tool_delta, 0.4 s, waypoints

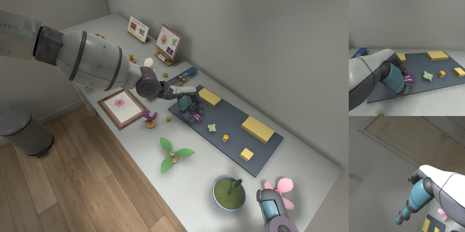R 160 187 12, 31 -7 95, 95 -2 -31, 119, tips 21 -14 152, 30 130 154, 6 130 155. L 92 588 456, 43 82 -38, -65 0 -76, 20, tips 21 -30 153, 23 -86 155, 9 -54 93. Camera 1473, 1 79 61, 100 -1 0

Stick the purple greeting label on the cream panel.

R501500500t500500500 L500500500500500500491t500494500i501509500m500500498
